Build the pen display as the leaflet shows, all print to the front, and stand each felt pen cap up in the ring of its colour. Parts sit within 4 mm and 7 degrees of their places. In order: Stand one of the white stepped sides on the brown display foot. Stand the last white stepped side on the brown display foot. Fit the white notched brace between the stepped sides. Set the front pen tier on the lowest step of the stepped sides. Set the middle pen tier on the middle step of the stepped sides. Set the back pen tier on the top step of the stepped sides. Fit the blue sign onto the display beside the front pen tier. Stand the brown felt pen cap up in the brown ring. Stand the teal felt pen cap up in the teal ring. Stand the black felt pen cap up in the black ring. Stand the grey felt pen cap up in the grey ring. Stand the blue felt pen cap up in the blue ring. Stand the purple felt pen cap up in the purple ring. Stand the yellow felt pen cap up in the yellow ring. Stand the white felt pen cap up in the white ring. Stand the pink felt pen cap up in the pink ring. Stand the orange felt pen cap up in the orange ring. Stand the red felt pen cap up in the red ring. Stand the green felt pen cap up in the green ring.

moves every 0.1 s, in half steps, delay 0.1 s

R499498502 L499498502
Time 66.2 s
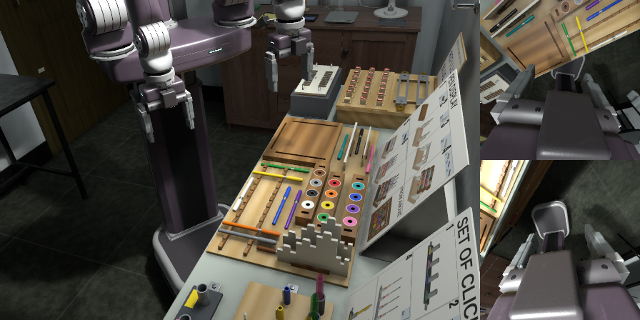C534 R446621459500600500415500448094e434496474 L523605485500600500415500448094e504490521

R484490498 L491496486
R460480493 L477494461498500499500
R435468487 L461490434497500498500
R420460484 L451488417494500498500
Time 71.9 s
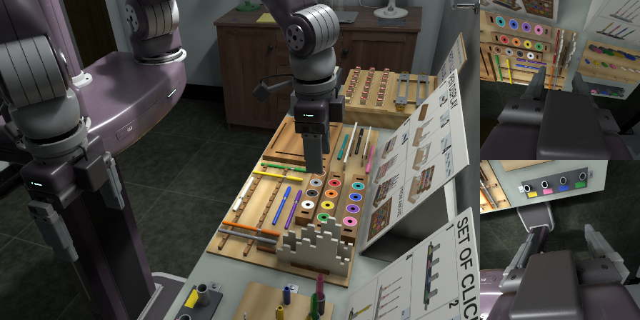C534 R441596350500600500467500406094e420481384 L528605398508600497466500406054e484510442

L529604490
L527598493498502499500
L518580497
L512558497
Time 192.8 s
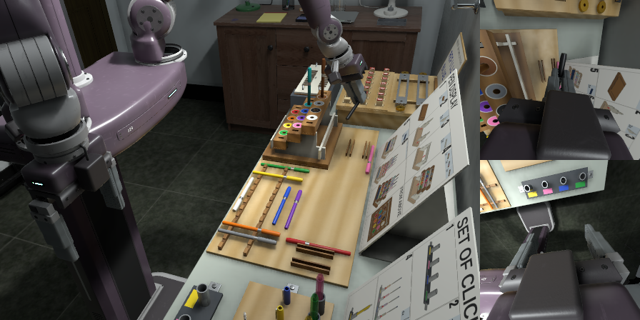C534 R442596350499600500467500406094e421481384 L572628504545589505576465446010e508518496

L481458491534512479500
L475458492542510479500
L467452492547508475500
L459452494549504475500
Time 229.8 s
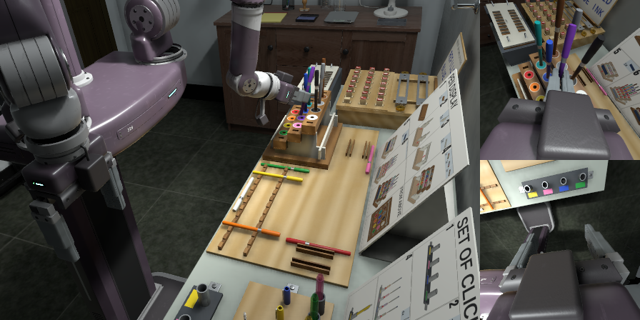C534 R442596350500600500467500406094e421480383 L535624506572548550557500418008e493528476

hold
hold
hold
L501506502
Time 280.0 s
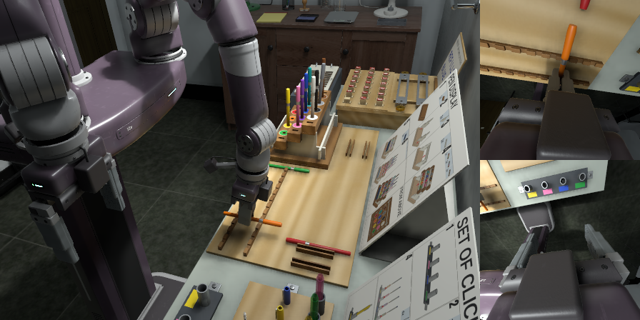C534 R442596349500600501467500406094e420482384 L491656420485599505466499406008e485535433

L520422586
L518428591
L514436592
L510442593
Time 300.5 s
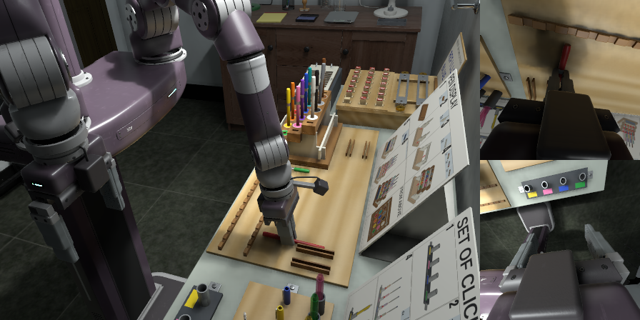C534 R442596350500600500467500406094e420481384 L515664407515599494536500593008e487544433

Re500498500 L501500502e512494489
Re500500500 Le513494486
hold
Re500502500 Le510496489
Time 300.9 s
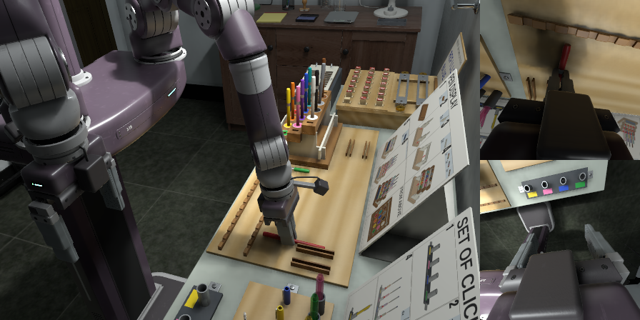C534 R442596350500600501467500406094e420481384 L515664407515599494536500593008e488543431

hold
Re500502500 Le508498490
hold
L499476502
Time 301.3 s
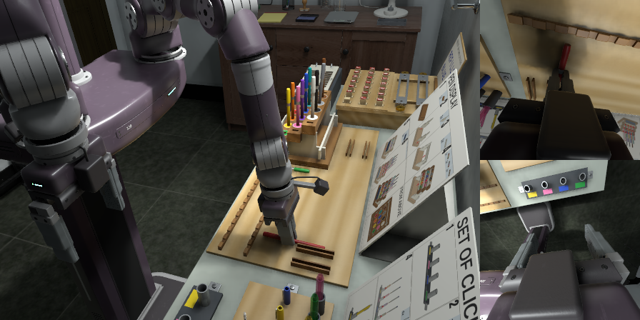C534 R442596350500600501467500406094e420482384 L515664407515599494536500593008e490542429

L499444502
L498414509495488503500
L494404518488474511500
L495406528485466512500
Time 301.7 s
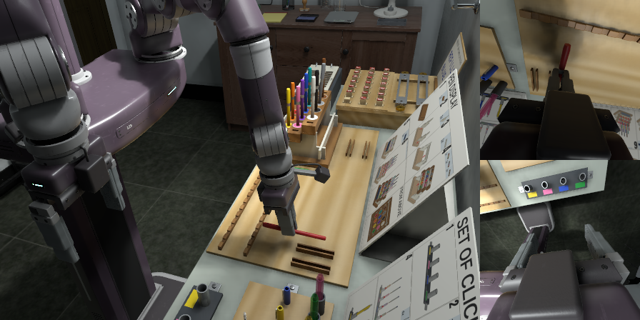C534 R442596350500600501467500406094e420481384 L515656407515599494535500594008e489532431

L499420537483464505500
L505430544482464496500
L504434553481460492500
L504430571477452490500
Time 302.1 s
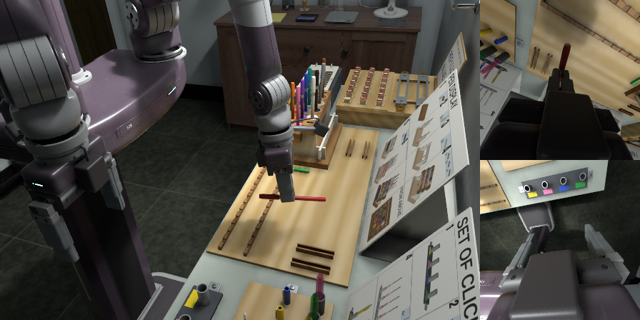C534 R442596350500600501467500406094e420481384 L515636414515598485508514599008e489515440

L504430586473446493500
L502440586476446502500
L499452581478448512500
L497462573480450518500
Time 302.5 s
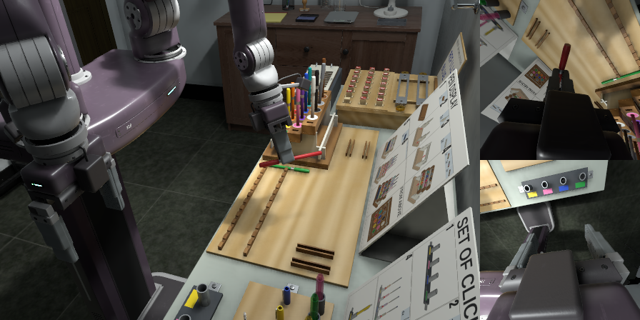C534 R442596350500600501467500406094e420481384 L516622429526593475474532591008e488501453

L495468567482452519500e495468567
Re503498497 L496472565482452519500e492474564
L494476564482452519500e493478562
L495478561482454517500e496480557
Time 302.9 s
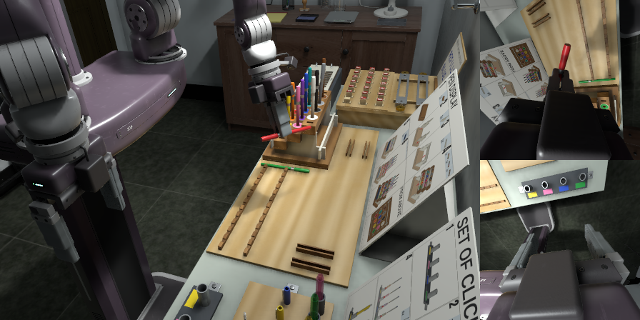C534 R442596350500600501467500406094e420482384 L515615444524592470440538570008e487494467

L497482559482454517500e493486553
L498482556481456515500
L496486555483456515500
L497486552483456513500
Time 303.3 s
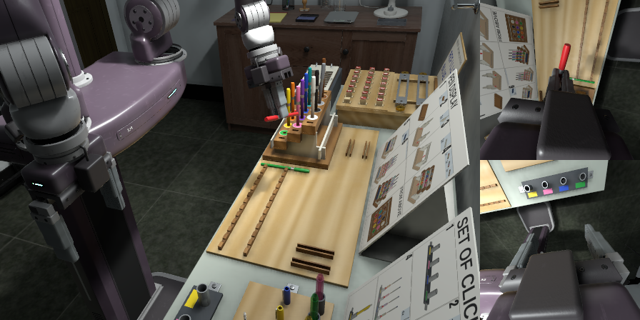C534 R442596350500600501467500406094e420482384 L514612454523591466418537544008e486491479

L497490550483456513500
L496490549483456513500
L496492549482458511500
L498492548482458509500
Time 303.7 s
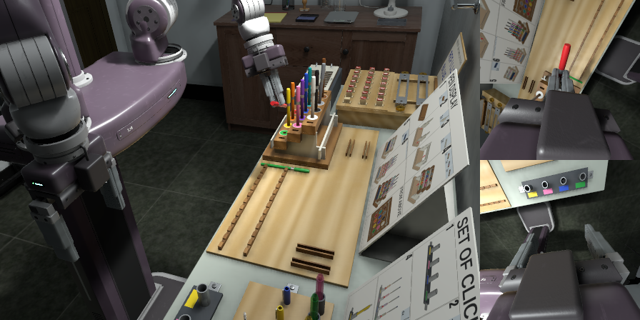C534 R442596350500600501467500406094e420482384 L513609466526588461405531506008e485490489

L498494548482458509500
L498494546482458509500
L498496546482458509500
L500498548483458505500
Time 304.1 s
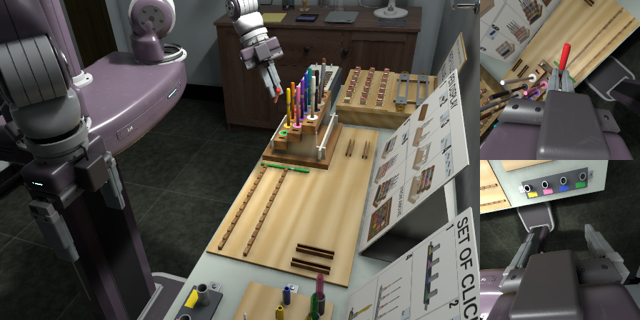C534 R442596350500600500467500406094e420482384 L513607476533584458407523473008e484490499

L501498551485458500500
L502498555487456497500
L502500555488456495500
L503502557488456493500
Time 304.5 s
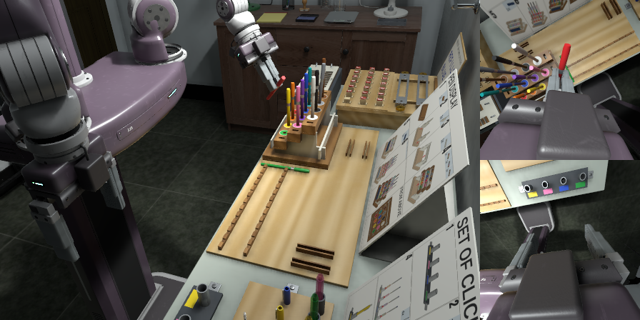C534 R442596350500600500467500406094e420482384 L513607487545580460420517442008e482492508

L501502560487456491500
L502504562487456489500
L504508563487456489500
L505510565487456489500
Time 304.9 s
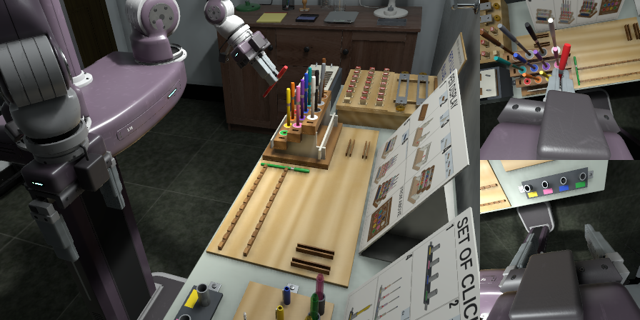C534 R442596350500600500467500406094e420482384 L514608500562573470444514418008e481497519

L508514570484456488500
L510520576481456484500
L519528580478458481500
L534540582475462477500
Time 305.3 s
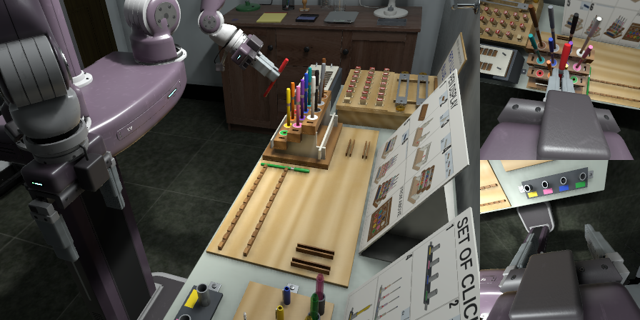C534 R442596350500600501467500406094e420482384 L515611515576564484474507404008e480507533

L550550574475470476500
L568552548475484477500
L576546521481494482500
L566534501489500490500
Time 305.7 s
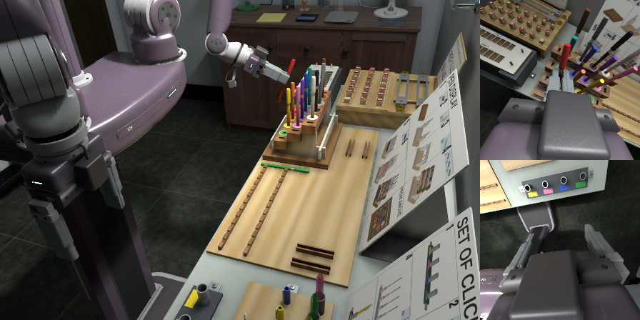C534 R441595350500600500467500406094e420482384 L525621530587548491495491401008e483526546

L547520492497500497500
L525508491
hold
hold
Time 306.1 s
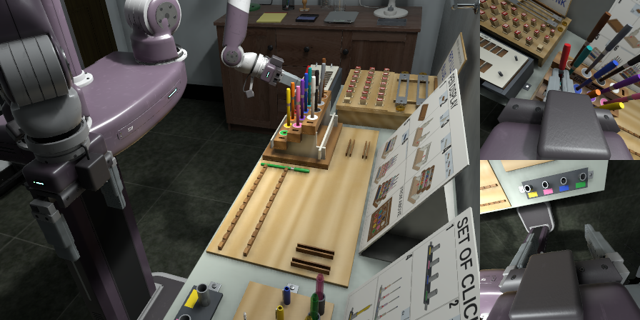C534 R442596350500600500467500406094e420482384 L536627530589543490495487401008e491533543

hold
hold
hold
hold
L497498497
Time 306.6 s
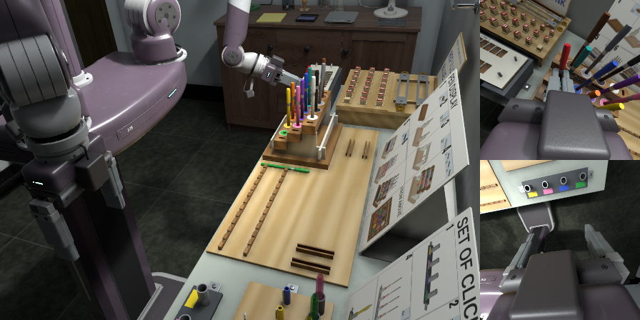C534 R442596350500600500467500406094e420482384 L536626530589543489495487401008e491533543

hold
L497500497
hold
hold
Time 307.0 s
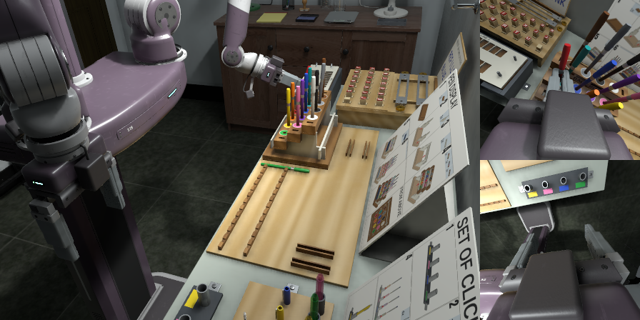C534 R442596350500600500467500406094e420482384 L536627529589544489495487401008e491533543

hold
L498504501
L496512499
L498512499
L499508498
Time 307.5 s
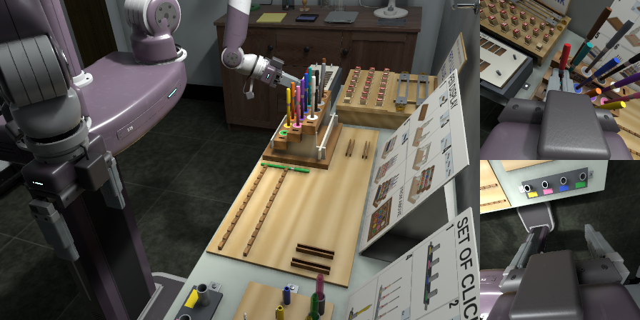C534 R442596350500600500467500406094e420482384 L536628529589543489494487401008e491535543

L498504499502500493500
L493502498505502486500
L486500495507502478500
L483500492509502473500
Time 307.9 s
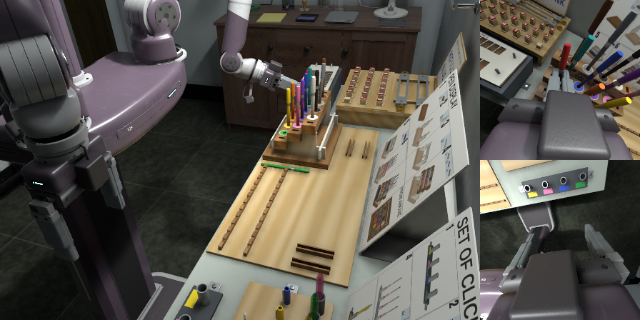C534 R442596350500600500467500406094e420482384 L535629529591540490494489401008e491539545

L484502494508502475500
L488504495506500484500
L493502498
L498500499501500498500
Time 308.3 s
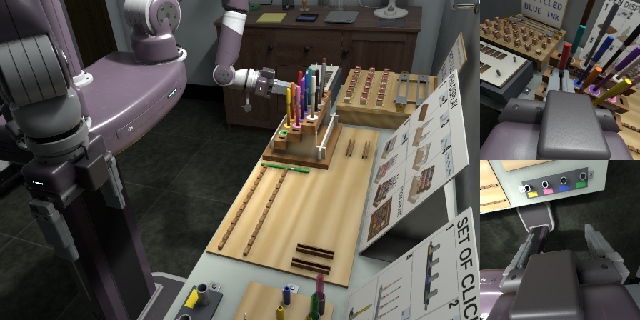C534 R442596350500600500467500406094e420482384 L532630528596525490491496400008e488550548

hold
hold
hold
L498498499
